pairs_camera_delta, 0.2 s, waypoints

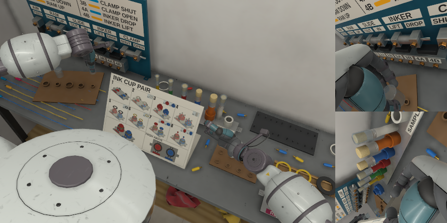R 141 42 1062, -82 -57 10, 4 12 99, 11, tips 24 36 133, 26 80 136, 9 55 93. L -348 -210 1251, -1 60 80, 37 74 -56, 24, tips 22 -35 153, 34 -79 154, 9 -80 154. Base. Camera 1059, 1 -61 -80

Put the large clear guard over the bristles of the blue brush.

R: position x=+0 y=+0 z=+0 rotation rx=-0.2 ry=+0.0 rz=+0.0 grip=-1 thumb thumb_x=+0 thumb_y=+1 thumb_z=+0 index index_x=+0 index_y=+0 index_z=+0 middle middle_x=+0 middle_y=+0 middle_z=+0 | L: position x=+57 y=-4 z=-12 rotation rx=+0.0 ry=+2.4 rz=+3.2 grip=-14 thumb thumb_x=+1 thumb_y=-15 thumb_z=-4 index index_x=-1 index_y=+8 index_z=-2 middle middle_x=+0 middle_y=+7 middle_z=-2 | base forward=+0 left=+0 turn_left=+0.0
